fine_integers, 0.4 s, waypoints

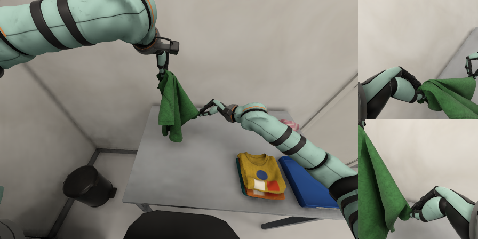R 506 -52 281, 4 77 -64, 99 7 14, 0, tips 13 33 105, 18 42 105, 5 39 105. L 490 89 462, 9 0 -100, -99 13 -8, 0, tips 13 -32 105, 16 -46 105, 3 -42 106. Base. Camera 95 6 672, 68 6 -73, 8 -100 0
50575,-5231,28124,-16146,-18474,-8998,0,1288,3251,10529,1819,4173,10536,471,3851,10491,48983,8857,46175,-20295,23120,-878,0,1306,-3173,10532,1628,-4619,10512,266,-4167,10629,0,0,0

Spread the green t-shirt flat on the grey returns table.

50748,-5196,28103,-16149,-18478,-8998,15,1477,5275,9678,1563,2772,9873,435,3349,10189,48971,8858,46197,-20293,23120,-881,0,1492,-5167,9748,1673,-3569,10142,417,-3355,10243,0,2,0
